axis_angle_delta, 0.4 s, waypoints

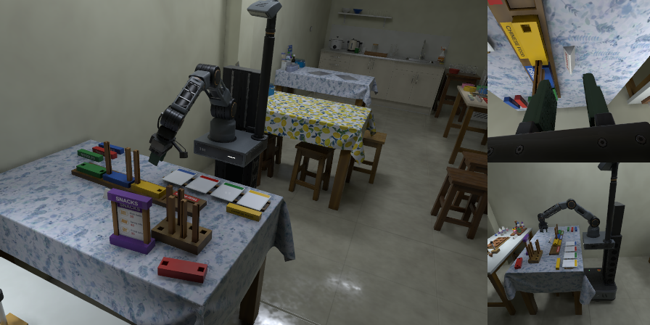R 625 7 249, 6 -37 -93, 99 16 0, 34. Base. Camera 1620 807 839, -83 -36 -42, -43 90 8

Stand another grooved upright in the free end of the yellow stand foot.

position: 2.5 5.2 -0.7; rotation: -0.01 0.01 1.00 26.6
base: 0.0 0.0 0.0
